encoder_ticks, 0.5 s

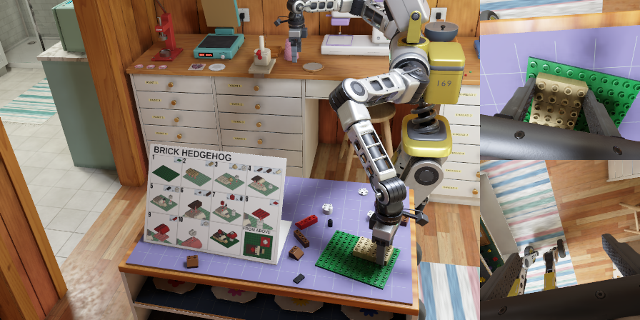R joints 108 50 -97 87 -79 97 -144, 488 -288 228, 0 0 -100, 0 -100 0, 110. L joints 112 48 110 87 70 55 37, 97 660 35, 0 0 -100, 29 96 0, 63. Torso joints 443. Base. Camera 159 1708 1019, 25 -80 -55, -97 -25 -8
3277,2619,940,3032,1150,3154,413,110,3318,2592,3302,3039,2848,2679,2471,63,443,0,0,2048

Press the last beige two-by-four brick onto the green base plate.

3278,2619,940,3031,1151,3155,412,110,3326,2590,3295,3047,2851,2683,2463,78,442,0,0,2048
